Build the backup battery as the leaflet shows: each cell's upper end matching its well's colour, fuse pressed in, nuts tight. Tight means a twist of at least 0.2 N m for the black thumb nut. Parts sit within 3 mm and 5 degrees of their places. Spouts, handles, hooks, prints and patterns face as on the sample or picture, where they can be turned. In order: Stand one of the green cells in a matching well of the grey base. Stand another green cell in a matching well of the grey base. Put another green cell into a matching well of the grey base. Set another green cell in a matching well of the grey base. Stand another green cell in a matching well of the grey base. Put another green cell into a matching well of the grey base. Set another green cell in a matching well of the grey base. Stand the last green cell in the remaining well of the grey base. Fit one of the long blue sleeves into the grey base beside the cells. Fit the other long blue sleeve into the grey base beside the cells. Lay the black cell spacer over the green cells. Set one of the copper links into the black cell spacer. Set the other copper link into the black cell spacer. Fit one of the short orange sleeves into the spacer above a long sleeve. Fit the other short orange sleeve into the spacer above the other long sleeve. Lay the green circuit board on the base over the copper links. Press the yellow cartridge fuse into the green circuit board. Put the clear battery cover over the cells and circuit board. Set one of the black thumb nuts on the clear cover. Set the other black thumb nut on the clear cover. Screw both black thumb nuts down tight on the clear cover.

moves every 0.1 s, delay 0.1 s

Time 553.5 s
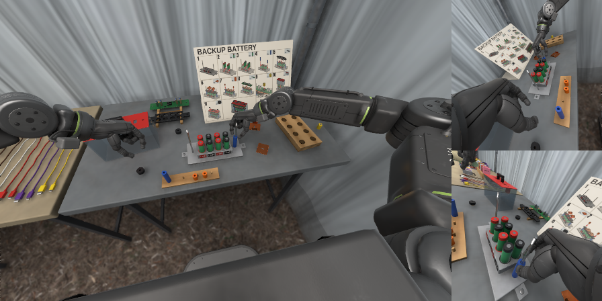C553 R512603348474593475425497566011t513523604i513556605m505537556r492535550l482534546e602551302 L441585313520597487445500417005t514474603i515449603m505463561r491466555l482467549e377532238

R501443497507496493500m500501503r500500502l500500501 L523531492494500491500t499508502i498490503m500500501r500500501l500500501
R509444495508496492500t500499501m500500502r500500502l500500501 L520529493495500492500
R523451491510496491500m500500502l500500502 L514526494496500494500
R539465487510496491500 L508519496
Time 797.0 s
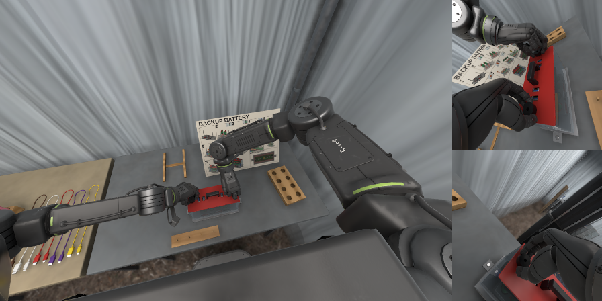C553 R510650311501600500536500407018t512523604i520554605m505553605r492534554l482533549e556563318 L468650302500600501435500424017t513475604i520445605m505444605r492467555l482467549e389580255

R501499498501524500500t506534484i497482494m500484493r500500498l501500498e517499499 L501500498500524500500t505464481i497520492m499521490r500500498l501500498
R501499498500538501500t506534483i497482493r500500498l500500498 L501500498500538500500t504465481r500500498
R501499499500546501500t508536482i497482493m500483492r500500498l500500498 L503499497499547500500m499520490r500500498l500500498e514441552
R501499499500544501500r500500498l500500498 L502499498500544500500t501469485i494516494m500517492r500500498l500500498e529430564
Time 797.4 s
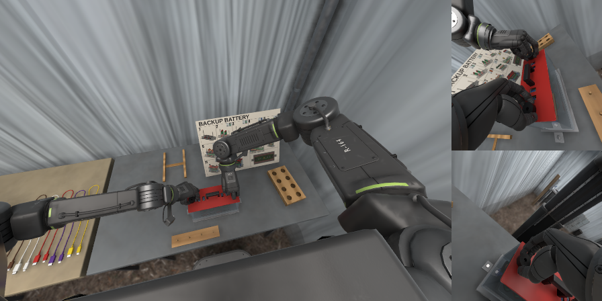C553 R510650311501600500515500401016t509524603i520553605m506553605r492534551l483533546e561562317 L469650301500600500420500440014t515474604i524448605m504446605r492467552l483467547e389574259

R501499499500535500500t510535482r500500498 L499498501500534500500t499474488i495505497m501515493r500500498e534434558
R501499499500527500500t512532485i496485494m496484492r500500498l500501498 L496498504502524501500t496479492i497500500m500512495r500500498l500499498
R500499499500522500500t513528488i497489495m496486493e514499497 L497498506502520501500t494487495i499497501m500509496r500499498
R499499499500520500500t515525491i497491497m497488495r499501498 L498498504501519501500t492492497m499509497
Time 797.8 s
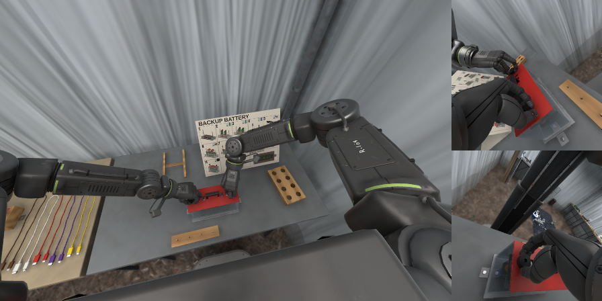C553 R510650311501600500472500404016t506525603i521551604m507554605r492534549l482533544e570563316 L468650300500600500402500480008t519469603i520452603m506445605r492467549l482467544e396555276

R499499499500524500500t515521492i498493497m500489495l500501499 L499499504500524500500t489494497m500509497l500499499
R499499499500533500500t514521492m500490496e525495493 L499499503500533500500t488494498m500511496r500499499
R500499499500542501500t513521492r500501499 L500498503500542500500t487493497i499505498m500512495
R500499500500547501500t508528488i498489496m499487494 L500498503500548500500t495484493i499509497m500512495r499499499
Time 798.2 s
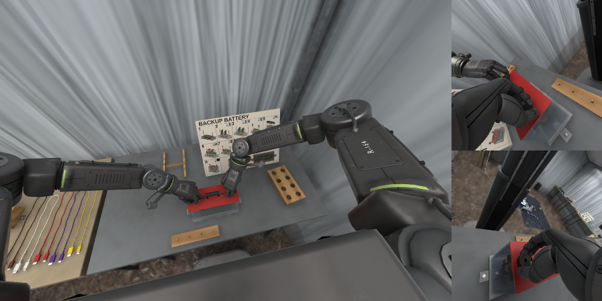C553 R510650311501600500447501415017t513523604i520552604m506554605r491535547l482534543e576562315 L468650301499600501400499506009t521468603i520449605m505445605r492466548l482465543e396561276

R500499501500549501500t506535482i498485494m498482491r500501500e530494489 L499498503500550499500m500512495r499499499e524513518
R500499501500550500500t506536481i498485494m498480490e526495489 L499498503500550500500t493485493i499509497m500513495
R499499501500549500500i497484493e522496490 L500498503500549500500t492490496r500499500
R498499499499545501500e524507486 L500498503500545500500t491497500i499506499m500510497
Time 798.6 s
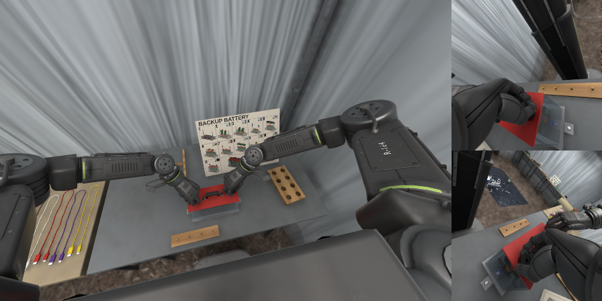C553 R510650312501600501410502456015t514526603i521552604m502554605r492536547l482535543e586560312 L468650301500600501418499558000t524459599i520452604m505447605r491465547l482465543e402566280

R498499498499541502500t509533482 L500498503500542501500t490504502i499503499m500507497e532498522
R498499499500542502500t510532484i495486494m498481491 L500498503500543501500t489509504i499501500m500504499
R499499502501546501500t503526488i497492497m498482492 L500499504500546501500t489511505i499500500m500502500e537493522
R501499505501550500500t495515493i499492497m500483493 L500499504500548501500t489514505m500501500l500500501e542486524
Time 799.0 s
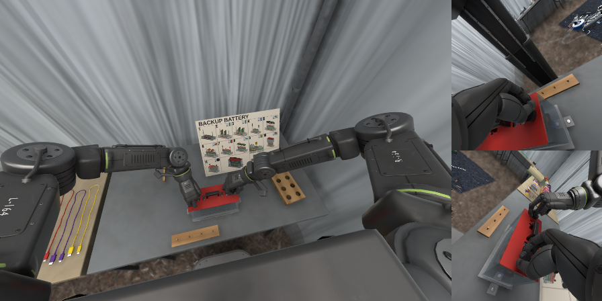C553 R509650310501600499400501503000t522538599i519545602m505554605r492536547l482535543e594566306 L468650301500600501457499590000t524456598i519451605m505450604r492464547l482465543e412566287

R505500506501552500500t494506498i500492498m502487495 L501499505500550501500t490513506i500503500m500503500r500500501e544483523
R506500506502553500500t494504499i500492498m501489496 L503500504500550501500t491515506i501504499m500502499r500501502l500501502e542487519
R507500505502551500500t493500501i499494499m499490497 L504500504500550501500m500502500r500501503l501501503e537491514
R507501505501539500500t493496502i500497499m499492497 L504501504500538501500t492516507i500504499r500501503
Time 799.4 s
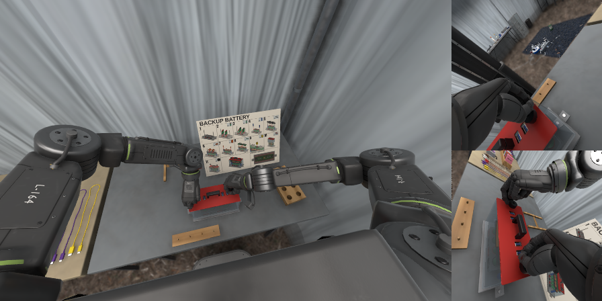C553 R509650311500600499417501556000t521542599i519548604m506552606r492536547l482535543e601582295 L468650302501600500511499599000t521453597i520448606m505451605r492464548l482465544e425561295

R508501505501524500500t493494503i500498500m499492497 Lr500501503l500501502
Rt493494503i500499500m499493497 L505501504l500501502
Rt492493503i500501500r500500501l500500501 L505501504501503501500r500500502
Rt491493503m499494498r500500502l500500502 Lt493518507
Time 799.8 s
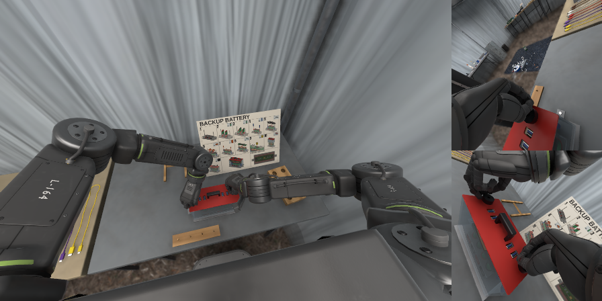C553 R509649312499600500440499580000t522538601i520547605m506553606r492536547l482535543e599589291 L468650302501600500542500591000t520452597i520447606m505451605r492466552l482467547e432560297

Rt490492503i500501500m499495498r500499502l500499502
Rt491491503i500501500l500500501 Lt493519507m500500499l500500501
Rt491488503i500504501m500499499r500500502l501499502 Lt493522508i500501500m500496500r500500501
Rt490483503i500509501m500505499r500500503l501498503 Lt493527508i500495499m500492500r500500502l500500501
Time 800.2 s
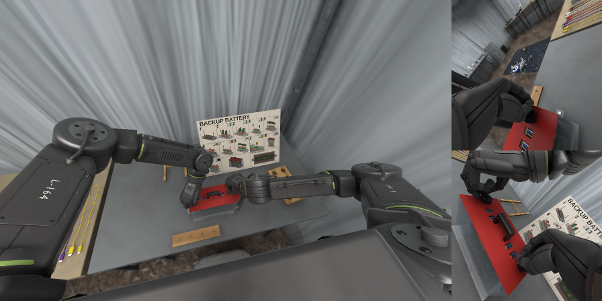C553 R510649312499600501441499581001t523538601i520549605m505553606r492535549l482534545e599589291 L468650302500600500543500590000t519452597i520447606m505450605r492466553l482467548e432560297

Rt490481503i500510500m500507499r500499503l501498503 Lt494530508i500493499m500490500l500500501
Rt488478504r500500502l500499502 Lt493534508
Rt486475504i500504500r500500502 Lt492540509r500501501l501500501
R508503499t484472504l500500501 Lt491546508
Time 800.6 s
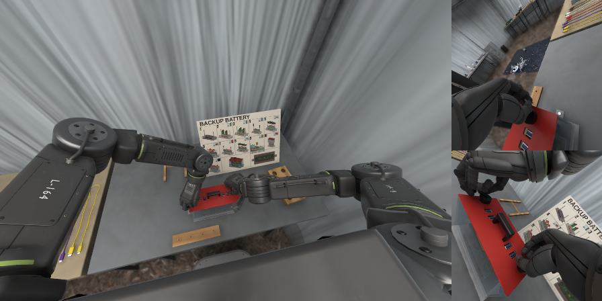C553 R510649312499600501441498581012t523535601i520559605m505560605r492534553l482532548e600589291 L468650301500600500543500590001t518453595i520440605m505440605r492466555l482467549e432560296

Rt482470503r500500502l500500501 Lt490551507
Rt483478499 Lt490554506
Rt499501500l500500501 Lt488553506
Rt506510501r500499501l500501501 Lt487553505
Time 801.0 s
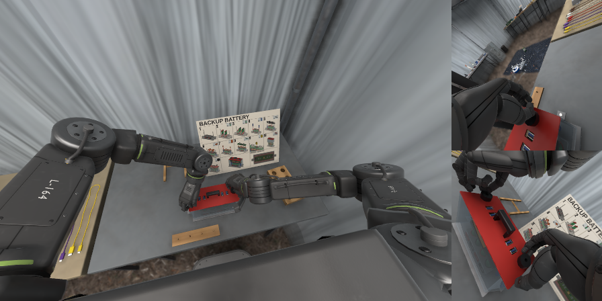C553 R510650312500600501441499581042t505506604i520560605m505560605r492534555l482532549e599589292 L467650301500600500543500590006t519458597i520440605m505440605r492467556l482467550e431560297

Rt508512501 Lt486553504
Lt486553504
hold
Lt486552503
Lt486552503
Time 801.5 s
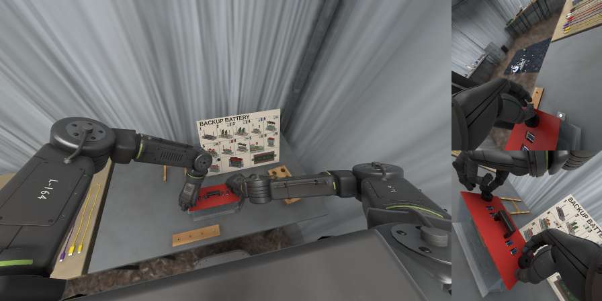C553 R511650312500600501441499581030t512518605i520560605m505560605r492534556l482533550e600589292 L467650302500600500543500590006t518458598i520440605m505440605r492467556l482467550e431559297

Lt486551503
Lt486551503
hold
R504502504 Lt485550504
R505503505 Lt485550504
Lt485549504
hold
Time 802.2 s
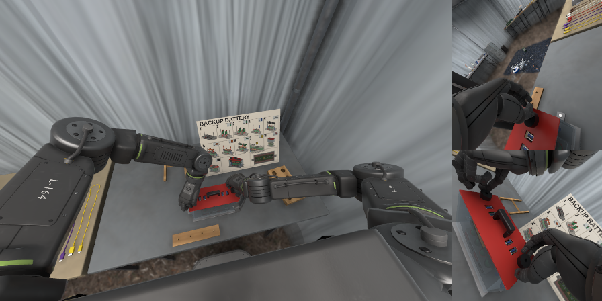C553 R511650313500600501441499581030t512518605i520560605m505560605r492534556l482533550e600589292 L467650302500600500543500590005t517458598i520440605m505440605r492467556l482467550e431559297

Lt485548504
hold
Lt485547505
hold
R503500502500499500500
R503500501500497500500 Lt485547505
R503501501499484500500 Lt485547505
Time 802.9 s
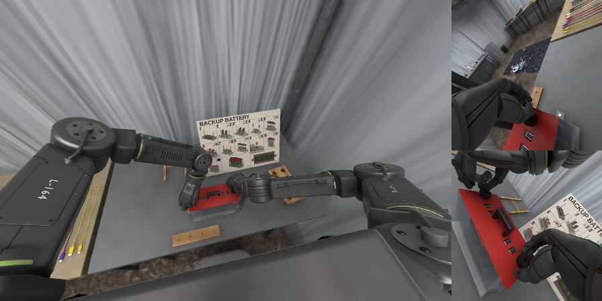C553 R511650313500600501441499581030t512518605i520560605m505560605r492534556l482533550e600588291 L467650302500600500543500590004t517456597i520440605m505440605r492467556l482467550e431559297

R502501501499467500500
R502501501499452500500
R502500501499445501500e499456529
R503500501499446501500
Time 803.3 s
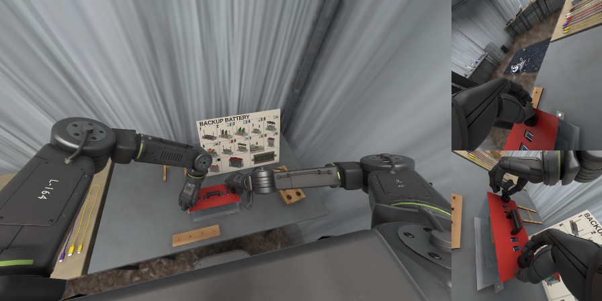C553 R511651313502600500415501552030t513518605i520561605m505560605r492534556l482533550e602583294 L467650302500600500543500590004t517457597i520440605m505440605r492467556l482467550e431559297

R503500502499452502500
R503499504500457501500 Lt484546505
R504500506501461500500e469461531
R505500507501462500500e481487515
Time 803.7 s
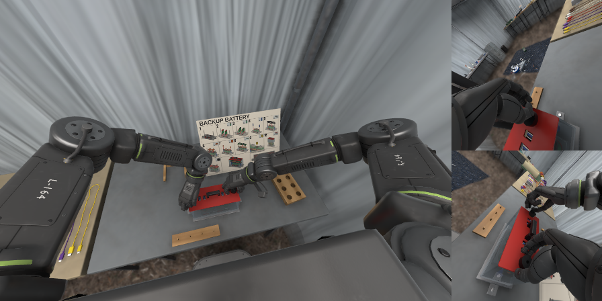C553 R511650312501600500400501499030t513518605i520561606m505560605r492534556l482533550e597566306 L467649302500600500543500590004t517457596i520440605m505440605r492467556l482467550e431559297

R504500505500462500500
R503499501499468501500
Ri500497499
R503500499499491501500i501496499
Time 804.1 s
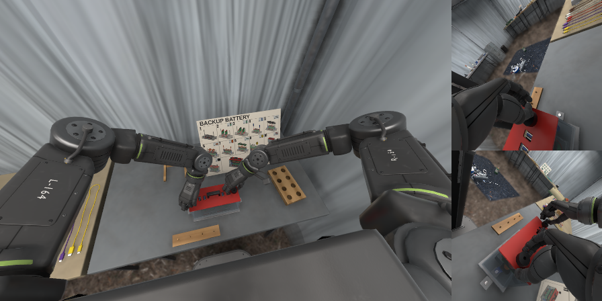C553 R512650313501600501408501460031t513518605i519562606m505560605r492534556l482533550e592564309 L467650301500600500543500590004t516457596i520440605m505440605r492467556l482467550e432559297

R502500500
Lt485546506
hold
Ri500501500
hold
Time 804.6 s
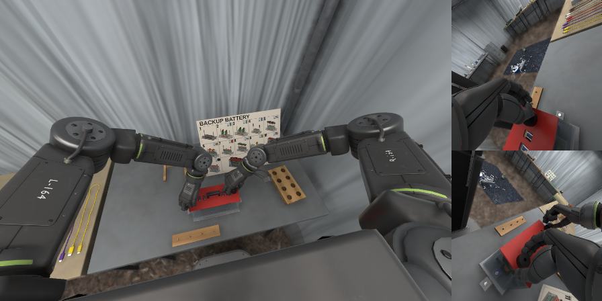C553 R511650313501600500410501456030t513518605i520560605m505560605r492534556l482533550e591565309 L467650302500600500543500590004t517457596i520440605m505440605r492467556l482467550e431559297

Lt486546506
R503500500
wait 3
Rt500504500i500498500m500496500
Rt500505500i500496500m500495500
Rt500505500m500495500
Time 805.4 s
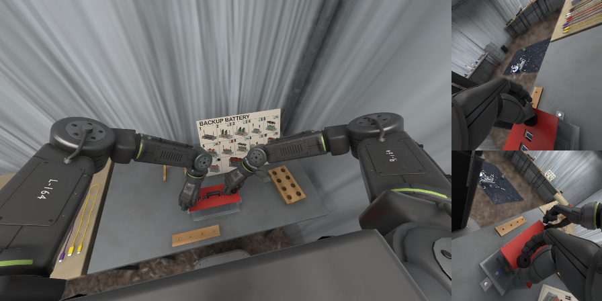C553 R511650313501600501410501456029t513519605i520560605m505560605r492534556l482533550e591565309 L467650302500600500543500590004t517457596i520440605m505440605r492467556l482467550e431559297

Rt500505500i500496500m500495500
Rt500500499i500496501m500499500 Lt486545506
Ri500496500
Rt501511497m500494498
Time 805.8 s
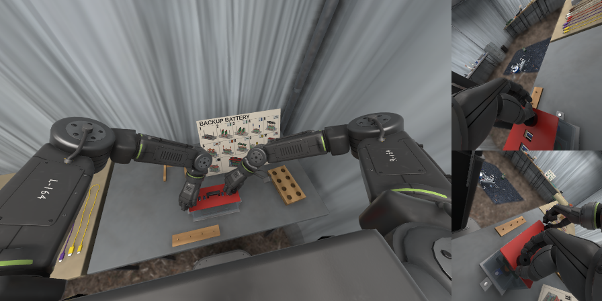C553 R511650313501600501410501456021t513522605i520556605m505556606r492534556l482533550e591565309 L467650302500600500543500590004t517457596i520440605m505440605r492467556l482467550e431559297

Rt503526491i499491496m499487494r500500498l501500498
Rt503531488i498488495m499485493
Rt503529488r500500497
R502500500500503501500i498487496l500500498 L509501505
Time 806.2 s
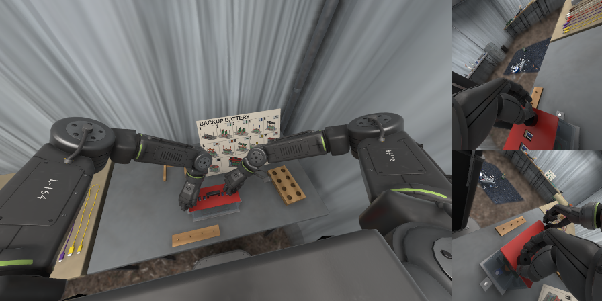C553 R511650313501600500410501456017t512525604i520555605m504554605r492534554l482533548e591565309 L467650301500600500543500590004t517457596i520440605m505440605r492467556l482467550e431559297

R502500501500514501500r500500498
R503501501500526500500t504529487i498486495m500486493r500500498l500500498
R503501500500535500500t505533484i498484494m500484492r500500498l501501498e511494495
R502500499499538501500t506530486i498485494m500485493r500500498
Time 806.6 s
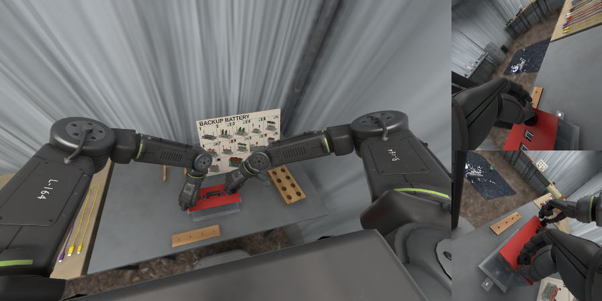C553 R512650313502600501404502473016t510526604i520555605m504554605r492533551l482533546e592564309 L467650301500600500543500590004t517457596i520440605m505440605r492467556l482467550e431559297

R501500499499540502500i497486495m500484493r500500498l500500498
R502500501500540502500t512533484i497486495m500482492r500500498l500500498
R502500502500541501500t515535482i497487495m499481491r500501498 Lt487545506
R503500503501542501500t518533484i497489496l500501499
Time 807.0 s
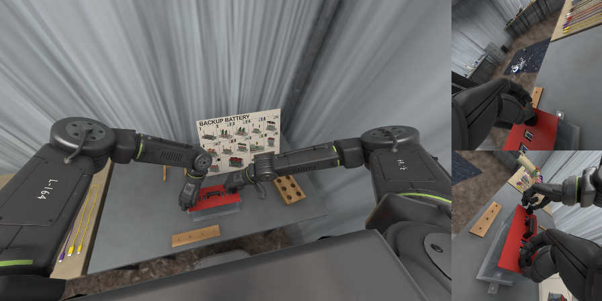C553 R511650312501600500401501516014t502526603i521551604m506555605r492533549l482534544e599569303 L467650301500600500543500590004t517457595i520440605m505440605r492467556l482467550e431559297

R503500503501543501500t520529487i497492497m500484493
R503499502501543501500t521524490m505490495r499501499
R503499502501542500500t522521492i497491496m505492496 Lt486544507
R502500499500539501500t520516495i498491497m502493497e490528488
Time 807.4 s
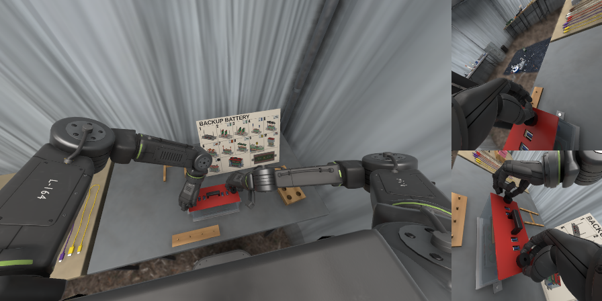C553 R511650313501600500420500560011t503529602i520554605m504552604r492535548l482535543e602582294 L467650301500600500543500590004t517457595i520440605m505440605r492467556l482467550e431559296

R501499497500528501500t510513496i499494498m501494498r500501499
hold
Rt510510497i499494498m500498499
Rt511513497i499491498m500494498r500501500 Lt487545507
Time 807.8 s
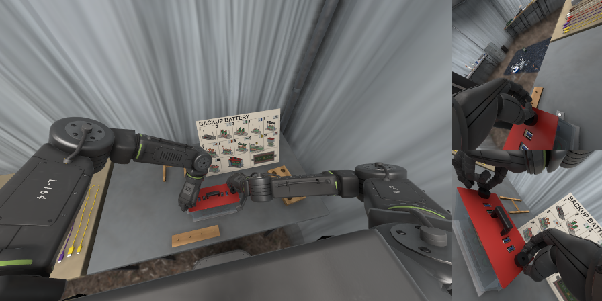C553 R512650313500600501441499581008t503531601i520555605m505549603r491536547l482535543e600588290 L467650301500600500543500590004t517456595i520440605m505440605r492467556l482467550e430559296

Rt511515496i499490498m500493498
R500500497t511517494i498489497m500492497 Li499498500m500498500
Rt511511497i499491498m500496498r500500501 Lt487553506i499493500m500493500
Rt511496501i499501499m500506500l500500502 Li500493500m500493500
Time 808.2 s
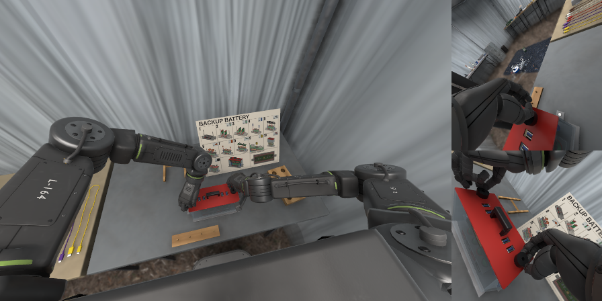C553 R511650313500600501442499581003t503536601i520555605m506548604r492536547l482535543e600588290 L467650301500600500543500590005t518456595i520438605m505438605r492467556l482467550e430559296

Rt510479504i500510500m500516501r500498504l501498504 Lt487554505
Rt508473505i500513500m500518501r500498507l500499504
Rt510469505m500514501 Lt487552504
Rt514466504m500506500l500500501 Lt488551504
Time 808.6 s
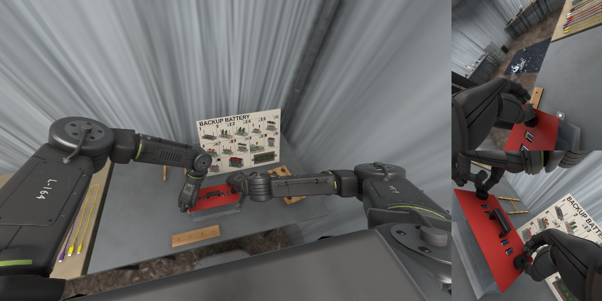C553 R511649314500600501441499581018t503534600i520565605m506564605r492534553l482533547e600588290 L467650301500600500543500590013t517458596i520432605m505432605r492467556l482467550e431559296

Rt517463503r500500502l500500501 Lt488551504
Rt520461502l500500501 Lt489550505
Rt523459500l500500501 Lt489549505
Rt524457499l500500501
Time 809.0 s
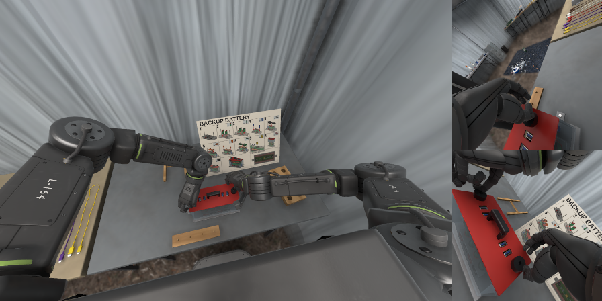C553 R511649314500600502441498581027t504528601i520568605m506568605r492534555l482533548e600588290 L467650300500600500543500590013t517458596i520432605m505432605r492467556l482467550e431559296

R504500489t523456498 L509496505t490548505
R504492488t521457497 L509487505t490548506
R508481489t520457496l501500501 L505476504t490547506e496483501
R515469500t500501499 L498464504t491545505e491470500
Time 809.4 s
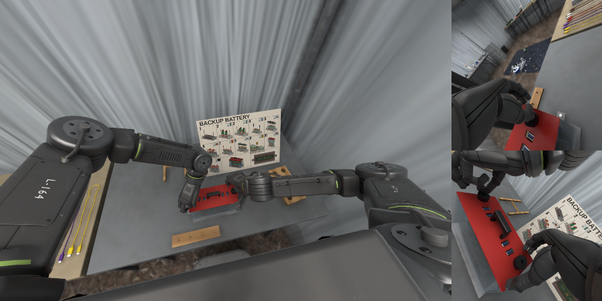C553 R511647312500600501441499581064t522491602i520568605m506568605r492534556l482533549e601588290 L468647301501600501543499590027t514472601i520432605m505432605r492467556l482467550e431558296

R524465507t491520503 L481466497t500509500e482464497
R531465508500500499500t490522503 L466466492t504492502e479454493
R532470505t494514501 L462471489t504489502e482456492
R528476503 L467477490t503492501e486465492
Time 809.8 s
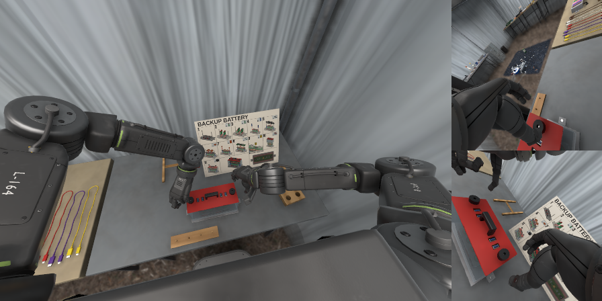C553 R518636313500600500441500581049t514507604i520568605m506568605r492534556l482533550e605580288 L460636300500600501543499590050t511495604i520432605m505432605r492467556l482467550e424547294

R521484503 L479484493
hold
hold
hold
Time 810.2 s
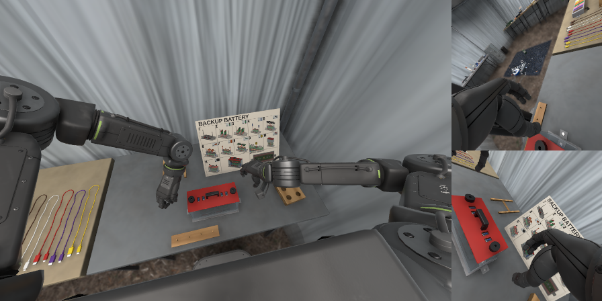C553 R525631315500600500441500581045t513510604i520568605m506568605r492534556l482533550e612573285 L454631299500600501543499590044t513489604i520432605m505432605r492467556l482467550e420537292

hold
L499499498
L499499498
hold
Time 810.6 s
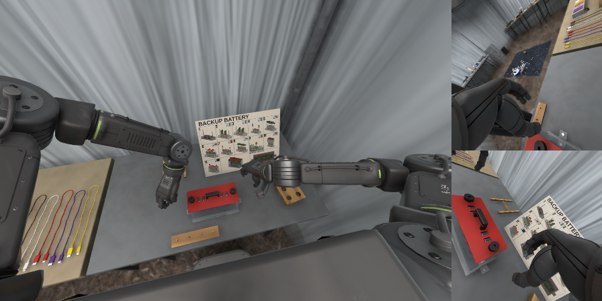C553 R525631315500600500441500581045t513510604i520568605m506568605r492534556l482533550e613572285 L454631298500600501543499590044t513489604i520432605m505432605r492467556l482467550e420537292

hold
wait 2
R499499498
R498499497 L499500499
R497498497
